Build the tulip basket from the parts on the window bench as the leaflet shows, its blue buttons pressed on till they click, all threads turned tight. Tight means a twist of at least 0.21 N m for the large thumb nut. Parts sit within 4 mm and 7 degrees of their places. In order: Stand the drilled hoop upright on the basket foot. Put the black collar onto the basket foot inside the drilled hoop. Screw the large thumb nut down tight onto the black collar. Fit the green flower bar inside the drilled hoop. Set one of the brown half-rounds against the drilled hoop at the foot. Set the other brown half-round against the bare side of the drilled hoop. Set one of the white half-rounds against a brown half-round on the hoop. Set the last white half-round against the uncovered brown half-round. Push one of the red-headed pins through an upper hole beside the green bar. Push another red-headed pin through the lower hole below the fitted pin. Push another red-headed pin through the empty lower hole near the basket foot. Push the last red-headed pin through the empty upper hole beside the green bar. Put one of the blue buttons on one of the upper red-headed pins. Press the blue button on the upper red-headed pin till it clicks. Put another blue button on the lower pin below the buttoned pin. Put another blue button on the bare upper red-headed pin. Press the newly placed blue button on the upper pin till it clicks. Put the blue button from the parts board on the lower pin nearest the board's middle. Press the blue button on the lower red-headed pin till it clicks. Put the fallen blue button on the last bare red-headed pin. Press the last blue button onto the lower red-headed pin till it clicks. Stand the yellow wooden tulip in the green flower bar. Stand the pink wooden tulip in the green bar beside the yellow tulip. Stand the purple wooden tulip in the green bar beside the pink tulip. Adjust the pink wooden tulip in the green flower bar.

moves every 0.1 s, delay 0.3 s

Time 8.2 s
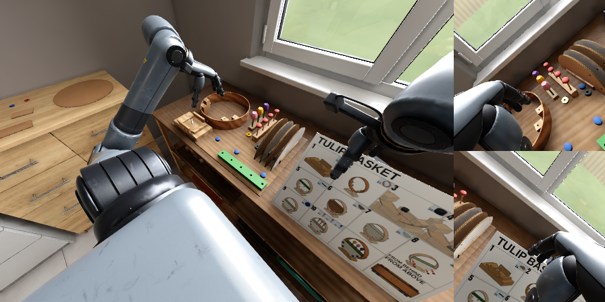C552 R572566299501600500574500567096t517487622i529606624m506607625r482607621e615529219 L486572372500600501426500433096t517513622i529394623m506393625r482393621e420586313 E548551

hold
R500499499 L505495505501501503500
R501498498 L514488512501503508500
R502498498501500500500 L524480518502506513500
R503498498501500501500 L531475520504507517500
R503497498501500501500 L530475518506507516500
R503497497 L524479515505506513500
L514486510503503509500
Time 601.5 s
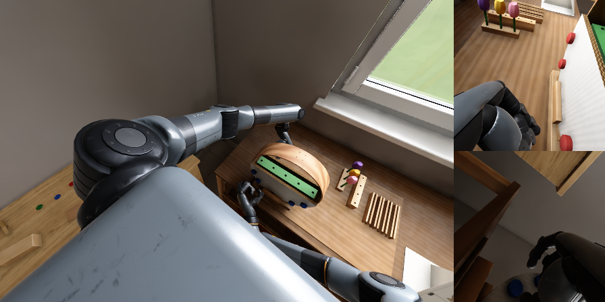C558 R533658307560501580421484559021t517520608i526572610m506544575r487540566e587605224 L565657342450571450413456525000t524456581i524453624m506456575r487460567e500580328 E540558

L498500502500499500500 B500500557
R498500501 L497500502 B500500565
B500500568
B500500565
B500500559
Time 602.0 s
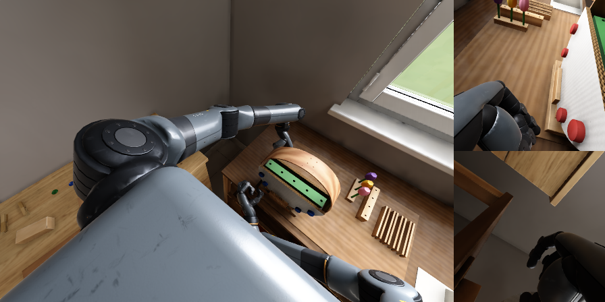C558 R533658307560501580421484559021t517520608i526572610m506544575r487540566e587604228 L565656342450571450413456524000t524456581i524453624m506456575r487460567e496580328 E540558

B500500548
B500500533
L501500499 B500500515
L503499498
hold
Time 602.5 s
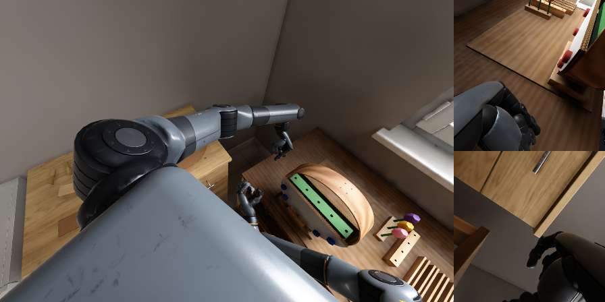C558 R533658307560501580421484559021t517520608i526572610m506544575r487540566e587605226 L565656342450571450413456524000t524456581i524453624m506456575r487460567e498580328 E540558

hold
hold
hold
L499500500
hold
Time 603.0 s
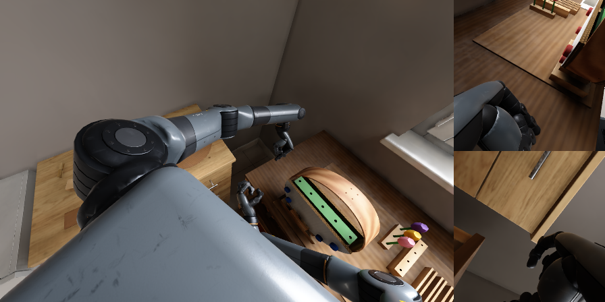C558 R533658307560501580421484559021t517520608i526572610m506544575r487540566e586605226 L565656342450571450413456524000t524456581i524453624m506456575r487460567e499580329 E540558

hold
hold
hold
E491500
E469500
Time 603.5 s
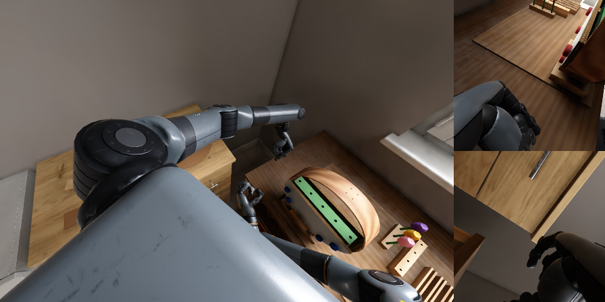C558 R533658307560501580421484559021t517520608i526572610m506544575r487540566e587605225 L565656342450571450413456524000t524456581i524453624m506456575r487460567e499580328 E540558

E439499
E408498
E381497
E360496
E347495
E345495
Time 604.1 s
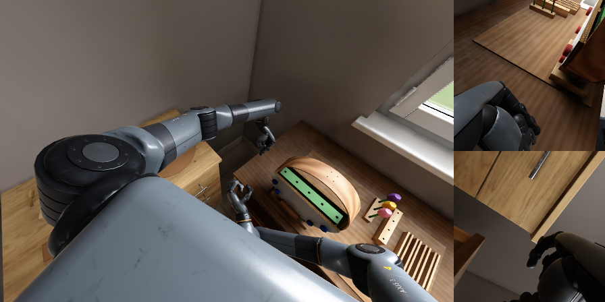C558 R512658312536501593408484535021t517520608i526572610m506544575r487540566e585605248 L532656355466571438410456499000t524456581i524453624m506456575r487460567e473580324 E524557

E353496
E370497
E395497
E428498
hold
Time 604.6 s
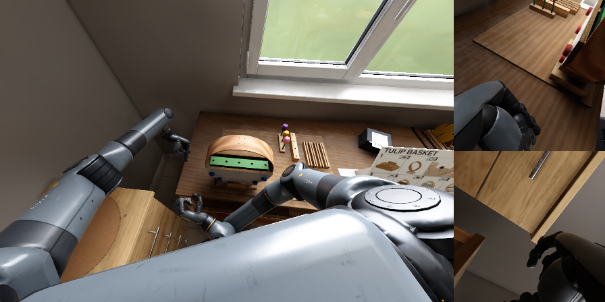C557 R451659293457501590411484458021t517520608i526572610m506544575r487540566e548605302 L435657337521571433438456435000t524456581i524453624m506456575r487460567e416580273 E477556

hold
hold
hold
hold
hold
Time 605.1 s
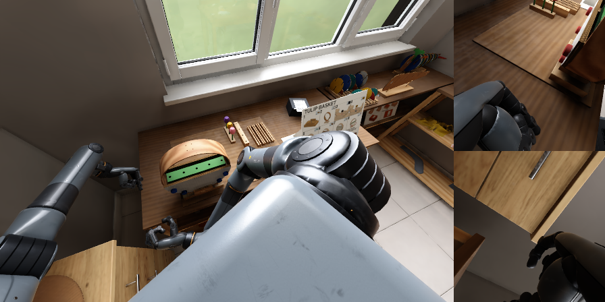C556 R435659273431501572428484432021t517520608i526572610m506544575r487540566e524605313 L405657311541571443462456419000t524456581i524453624m506456575r487460567e408581244 E459555

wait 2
Rt500497505i500506507m500500508
Rt500487513i501518514m500509528
Rt500474514i502528513m500536545
Rt500473508i502523506m500560538
Rm500546520
Ri501505498m500527502
Rt500496499i500503499m500512499
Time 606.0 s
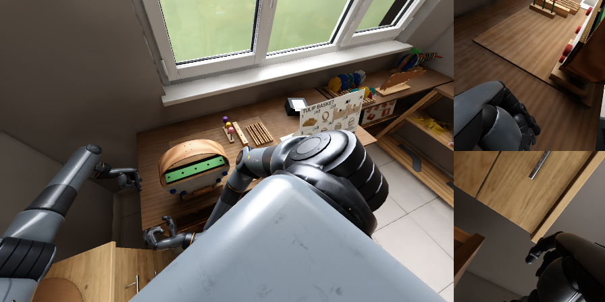C556 R435659273431501572428484432064t517501623i528597625m506564615r487540566e524605313 L405657310541571443462456419000t524456581i524453624m506456575r487460567e408581244 E459555

hold
hold
hold
R513494507t500504501i499491501m500495500
R527488515500501500500t500510502i499486501m500489500
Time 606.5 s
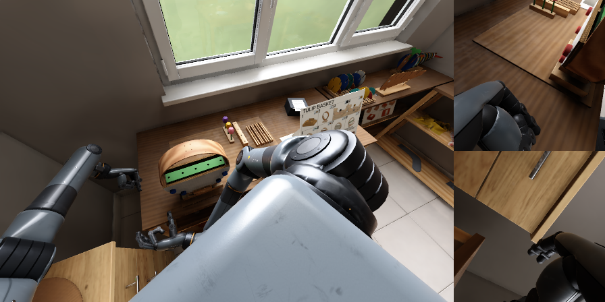C556 R435659273431501572428484432096t517487622i529606623m506607624r487540566e524605313 L405657310541571443462456419000t524456581i524453624m506456575r487460567e408581244 E459555

R538483521500502500500t500511501i499486500m500487500
R546480524500502500500t500513501i499488500m500488500
R550479526499502500500t500512500i499487500m500488500e532476528
R551480526499503500500t500512500i499487500m500488500e532474525
R552481525499504501500t500512500i499495500m500488500e533475520
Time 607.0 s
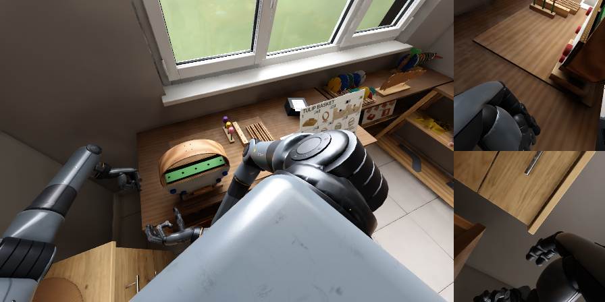C556 R447653280432502573427484433079t517497624i528591624m506595624r487540566e535599323 L405657310541571443462456419000t524456581i524453624m506456575r487460567e408581244 E459555

R553483524499504501500t500501500m500498500e535474516
R554483524499505501500t500503500i500497500m500499500r500500499e536473512
R554484524499505501500t500501500i500498500m500498500r500500501e544473505
R554485523499505501500t500504500i500498500m500495500e550471500
R555485524499506502500t500505500r500500501e549469495
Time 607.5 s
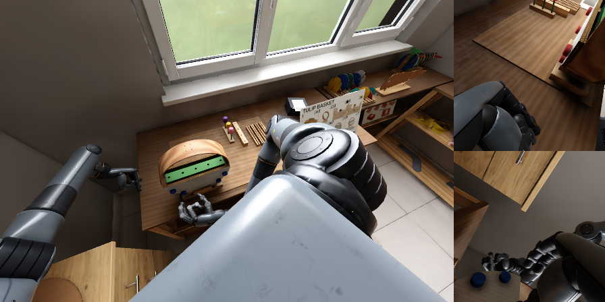C556 R476642294436505577424483438053t517511624i527579624m506581624r487540566e554584334 L405657310541571443462456419000t524456581i524453624m506456575r487460567e408581244 E459555

R554486525498507502500t500503500i500498500m500499500r500500499e544467493
R553486526498508501500t500506500i500496500m500498500r500500498e540465490
R551485529498509501500t500501500i500500501m500499500r500500499
R548484533498509501500i500501500r500500501e530460488
R539484542499510500500i500502500r500500501e525460487
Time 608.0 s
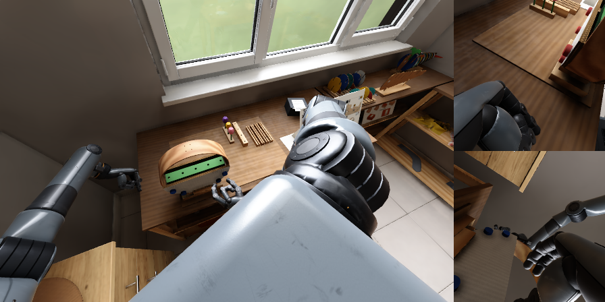C556 R505634307445507583418479447044t517516624i526576624m506577624r487540567e579566332 L405657310541571443462456419000t524456581i524453624m506456575r487460567e408580244 E459555

R527485550500511499500e516462490
R509490557501510498500e507470495
R493496560502508496500e501480499
R483503559502506495500e495492504
R479509556502504494500e491500508
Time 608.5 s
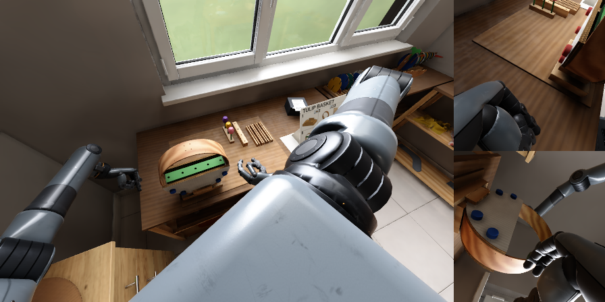C556 R526626330461509592409479464043t517517624i526576625m506576624r487540567e590545327 L405657311541571443462456419000t524456581i524453624m506456575r487460567e408580244 E459555

R478515554502502494500e488508511
R479520553502501493500e485513513
R481526552501500493500
R484531550501499494500
R489534546500498494500
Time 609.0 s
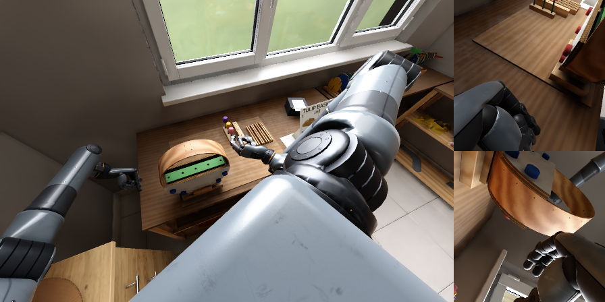C556 R517630362469508595405489470043t517517624i526576625m506576624r487540567e585546331 L405657310541571443462456419000t524456581i524453624m506456575r487460567e408581243 E459555

R492535542500498494500
R495530534
R496523524499499498500
R497512512
R499503503
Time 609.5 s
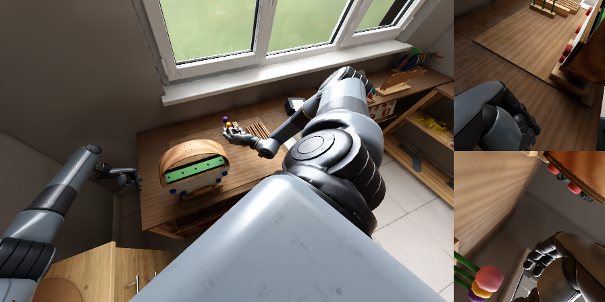C556 R511647388468510594405500468043t517517624i526576625m506576624r487540567e574559337 L405657310541571443462456419000t524456581i524453624m506456575r487460567e408581243 E459555

hold
R500500499
hold
hold
R497505507500500499500
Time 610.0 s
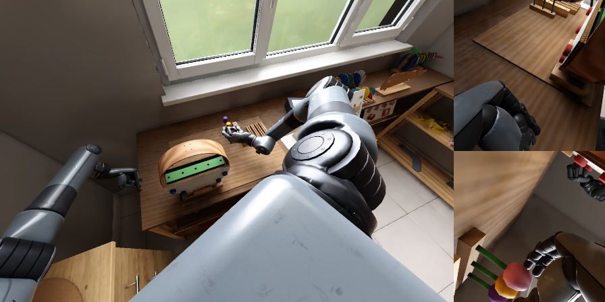C556 R510652393467511594406501467043t517517624i526576625m506576624r487540567e571562338 L405657310541571443462456419000t524456581i524453624m506456575r487460567e408581244 E459555

R495510515499500498500
R494510517
R495509514
R496507512
R497506510
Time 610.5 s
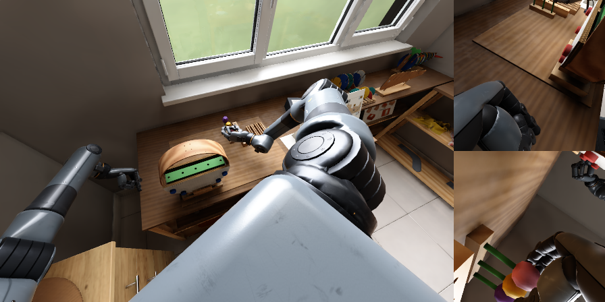C556 R508655398468512594406502467043t517517624i526576625m506576624r487540567e568565338 L405657311541571443462456419000t524456581i524453624m506456575r487460567e408581243 E459555

R498503506
hold
hold
hold
hold
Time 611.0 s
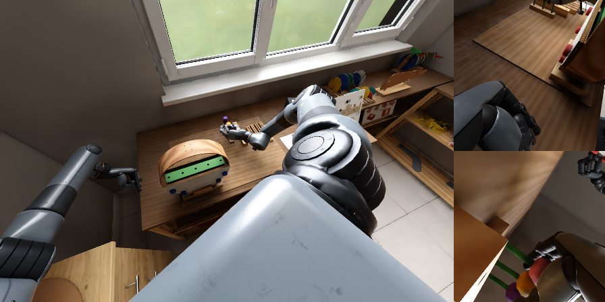C556 R507658402468512594406502467043t517517624i526576625m506576624r487540567e565568338 L405657310541571443462456419000t524456581i524453624m506456575r487460567e408581243 E459555

Rt500503500i500497500m500497500
Rt500509500i499491500m500492500
Rt500502500i500499500m500499500
Rt500506499i500498499m500498499r500500499
Rt500503500i500495500m500496500r500499500
Rt500504500i500495500m500496500r500500501
Rt500499500i500496500m500501500r500500501
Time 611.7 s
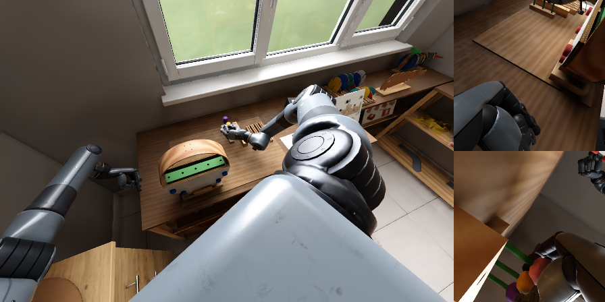C556 R507658402468512594406502467034t517522624i526572625m506572624r487540567e565568338 L405657310541571443462456419000t524456581i524453624m506456575r487460567e408581243 E459555

Rt500503500i500500499m500500499
Rt501508498i500498499m500497499r500500498
Rt501513497i500496499m500494499r500500497
R500498499i500495499r500500497
R500489499i500494499r500500497e502489503 L501500500501499500500
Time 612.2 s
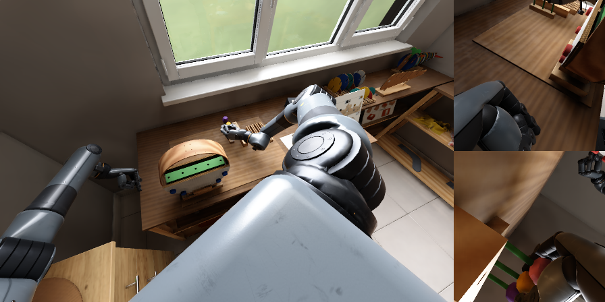C556 R507658402468512594406502467029t517524624i526569624m506570624r487540567e565568338 L405657310541571443462456419000t524456581i524453624m506456575r487460567e408581243 E459555

R499479500m500494498r500500497 L501500499503497499500
R499471501r500500497 L501501498504496499500
R499466500r500500497 L502501498504495499500
R499457501 L504500498505494499500
R500448501500500499500r500501497 L505500497505494498500
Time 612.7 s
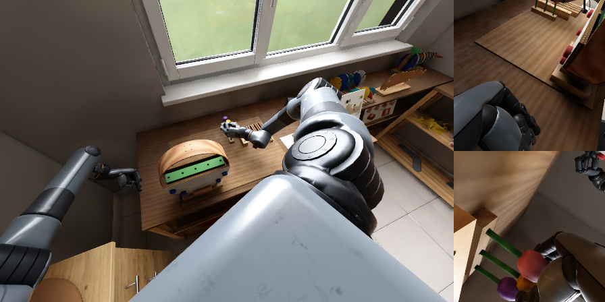C556 R507650402468513594406502467027t517526623i525568624m506570624r487540562e568561339 L406657310544572447465459416000t524456581i524453624m506456575r487460567e405582239 E459555

R506444491500499497500 L506499496506493498500
R514448477500499496500 L507499495507493498500
R521467460500498497500r500501498 L510498492508492498500
R526487447500497498500 L512498490508491498500
R526499443500496499500 L513498489508491498500
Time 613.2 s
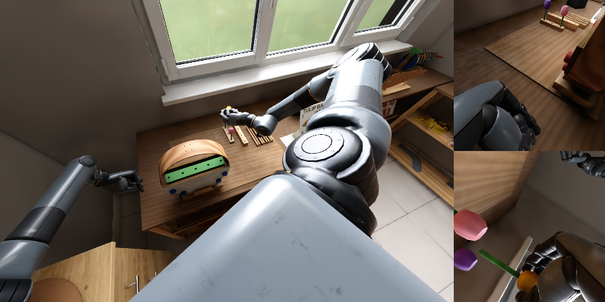C556 R509624398468514594406506467027t517526623i525568624m506570624r487541558e582538333 L409657309551576460474469408000t524456581i524453624m506456575r487460567e401587225 E459555

R523504444500495499500 L515498490508492498500
R519505443500495500500 L516498489508492498500
R516505441500495501500 L516497487508492498500
R512504440500494501500 L518496485508491499500
R508503440501493501500 L519496485508491499500
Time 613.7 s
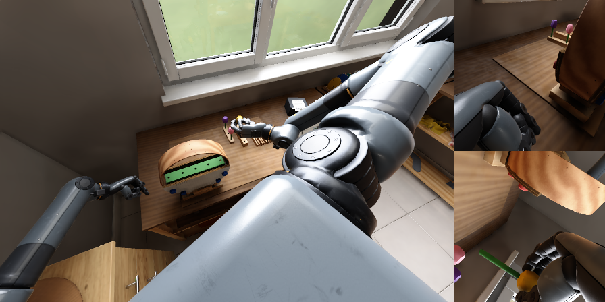C556 R521621368462515591408508461027t517526623i525568624m506570624r487542556e592528321 L417656304559579481488484402000t524456581i524453624m506456575r487460567e400591205 E459555

R502503440502493502500 L520496485508492499500e505500466
R496502440502493502500 L521496485508492499500
R488500442502493503500 L521497485507492499500
R480499444502493503500 L521497485507491499500
R471498448503493503500 L521496485508491499500
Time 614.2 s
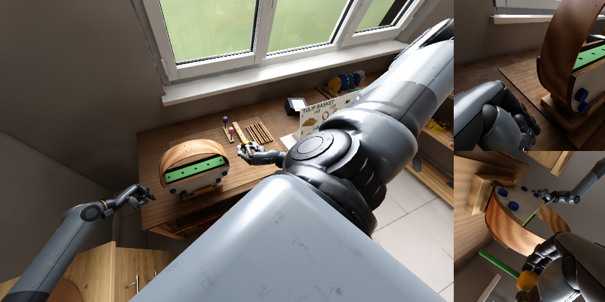C556 R523621335451512586414507450027t517526623i525568624m506570624r487542556e594529320 L427654297561579503504500400000t524456581i524453624m506456575r487460567e403592185 E459555

R463496454504493503500e487534519 L521496485508492499500
R456495461505493503500e482538520 L520497487508493499500
R450494468505493502500e477539519 L519498489507493498500
R446493475505493502500 L517499490506493498500
R444493482506494502500 L516499491506494499500
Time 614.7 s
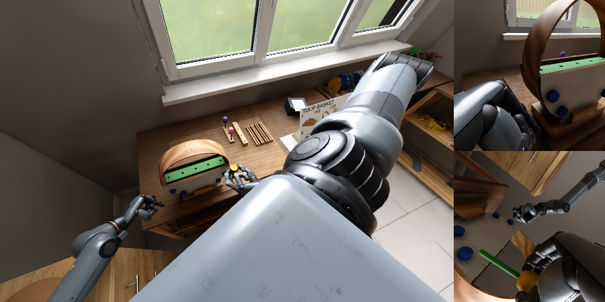C556 R506619308440503580420505440027t517526623i525568624m506570624r487542556e588547329 L438652290560576524520514403000t524456581i524453624m506456575r487460567e413595169 E459555

R444493488506495502500 L514499492505495499500
R446493494505496501500 L513499493504496499500
R455495501504497501500 L511500495504496499500
R466498505503498501500 L509500496503496499500
R482499505 L505499497502498499500
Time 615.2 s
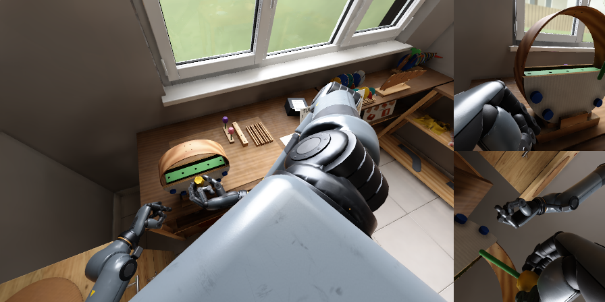C556 R476615299433492574426509433027t517526623i525568624m506570624r487542556e573566336 L446651286559571538531523408000t524456581i524453624m506456575r487460567e427599159 E459555

R495499503500499500500
hold
hold
hold
R497501509e497494504
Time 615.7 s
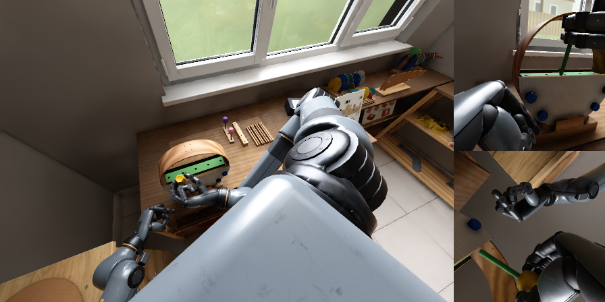C556 R466615300431490572427510432027t517526623i525568624m506570624r487542556e568569337 L449651285558569542535526410000t524456581i524453624m506456575r487460567e431599156 E459555

R493501519499500499500
R491501522
R492501519
R494502516499500500500
R495502514 L501500500
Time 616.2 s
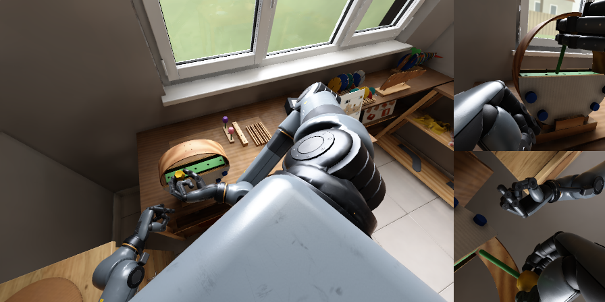C556 R464615306431491572428510432027t517526623i525568624m506570624r487542556e567565339 L449650285558569542535525410000t524456581i524453624m506456575r487460567e431599156 E459555

R496504513499500499500
R496503511 L500500500
R497501507
hold
R500500500
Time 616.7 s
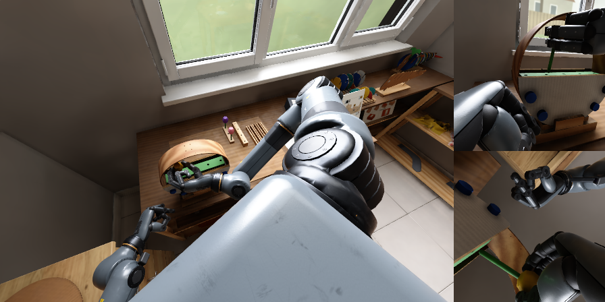C556 R461616314431493572428510432027t517526623i525568624m506570624r487542556e566563340 L449650285558569542535525410000t524456581i524453624m506456575r487460567e431599156 E459555

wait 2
R500502500498500500500
R499504500497500500500
R499504501497500499500
R499503502497500499500
R499501502498500499500
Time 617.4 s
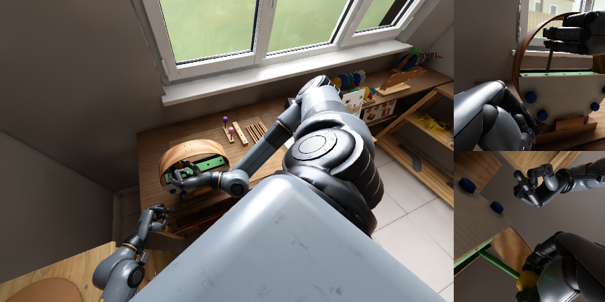C556 R461617315431494572428509432027t517526623i525568624m506570624r487542556e566563340 L449650285558569542535525410000t524456581i524453624m506456575r487460567e431599156 E459555

hold
hold
hold
hold
R500501502497500499500t500507499i500496500r500501500
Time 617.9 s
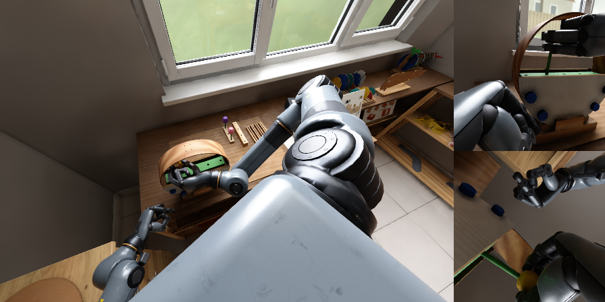C556 R460618315431498572428507431027t517526623i525568624m506570624r487542556e566562340 L449650285558569542535525410000t524456581i524453624m506456575r487460567e431599156 E459555

R499502504495500498500t500505499i500497500m500496499
R498502505494500498500i500498500
R498502505494500498500t500504499m500497499r500500501
R498502504494500498500r500499502
R498503504494500498500t500503499i500499499m500498499r500499503
R499504503496500498500t500503500
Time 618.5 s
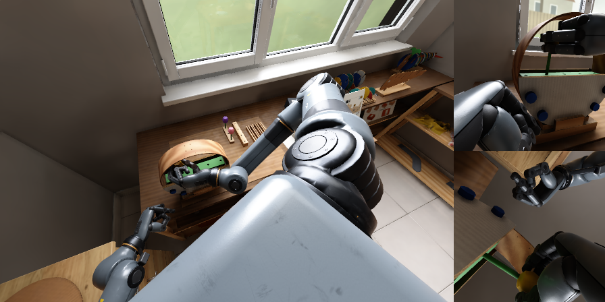C556 R460620317431506572428504431028t517525623i525568625m506570624r486543556e567560340 L449650285558569542535525410000t524456581i524453624m506456575r487460567e431599156 E459555

R500504502498500499500r500499502
Ri500499500m500498500
Rr500500502
Rr500500501
Rr500500501
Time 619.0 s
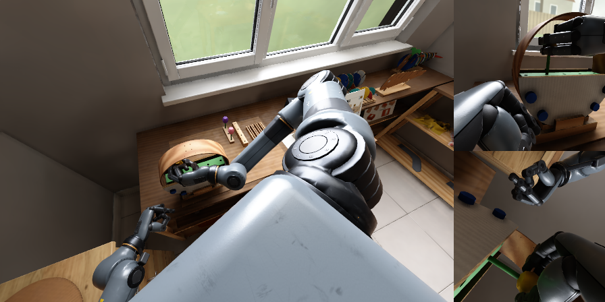C556 R459622319431512572428501431029t517524624i525569624m506570624r487541560e567559340 L449650285558569542535525410000t524456581i524453624m506456575r487460567e431599156 E459555

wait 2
Rt500502500i500499500m500499500
Rt500501500i500500501m500499500
Rt500499500i500501500m500501500
Rt500498500i500502500m500502500
Rt500498500m500502500
Ri500502500
